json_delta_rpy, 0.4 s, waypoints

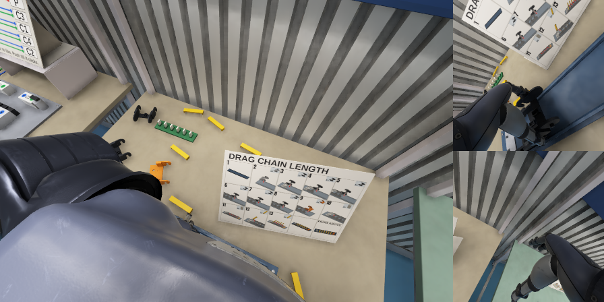R 440 -441 422, 0 0 -100, 100 0 0, 96, tips 15 -12 123, 21 106 124, 4 106 125, -13 107 122, -28 104 102. L 94 206 78, -10 24 -96, -99 -14 7, 90, tips 15 6 125, 24 -102 126, 7 -96 125, -10 -43 56, -22 -41 51. Base. Camera 106 36 759, 43 28 -86, 55 -84 0

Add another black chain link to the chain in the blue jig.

{"right": {"position": {"x": 0.4, "y": 0.6, "z": 0.1}, "thumb": {"thumb_x": 0.0, "thumb_y": 0.1, "thumb_z": 0.0}}, "left": {"position": {"x": -0.9, "y": 0.9, "z": -8.0}, "rotation": {"roll": -0.4, "pitch": 0.0, "yaw": 0.7}, "grip": 0.78, "thumb": {"thumb_x": 0.8, "thumb_y": -25.1, "thumb_z": 3.0}, "index": {"index_x": -1.5, "index_y": 12.1, "index_z": 2.7}, "middle": {"middle_x": -0.3, "middle_y": 15.5, "middle_z": -1.0}, "ring": {"ring_x": -0.1, "ring_y": -0.2, "ring_z": -0.1}, "little": {"little_x": 0.7, "little_y": 0.8, "little_z": 0.7}}}
